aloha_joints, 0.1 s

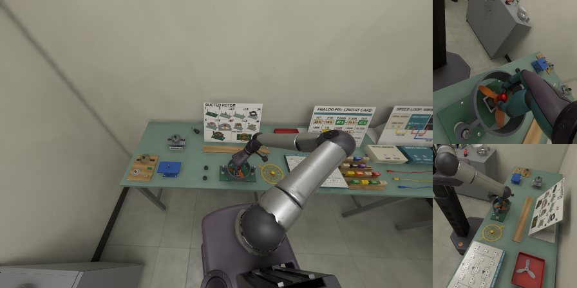R joints 60 75 49 96 -29 53 -111, 424 -75 86, 0 -1 -100, -29 96 -1, 17, tips 15 29 124, 24 60 125, 7 62 125, -10 42 56, -22 41 51. Torso joints 838. Base. Head -10 52. Camera 16 138 897, 61 -11 -79, -17 -99 0
[1.041, 1.312, 0.864, 1.681, -0.505, 0.933, -1.945, 0.18, 0.015, 0.029, 0.124, 0.024, 0.060, 0.125, 0.007, 0.062, 0.125, -0.010, 0.042, 0.056, -0.022, 0.041, 0.051, 0.838, 0.000, 0.000, 0.000, -0.173, 0.907]

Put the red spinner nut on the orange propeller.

[1.170, 1.245, 0.809, 1.885, -0.372, 0.470, -1.607, 0.02, 0.016, 0.045, 0.120, 0.022, 0.054, 0.123, 0.006, 0.054, 0.121, -0.010, 0.042, 0.056, -0.021, 0.041, 0.051, 0.838, 0.000, 0.000, 0.000, -0.171, 0.905]
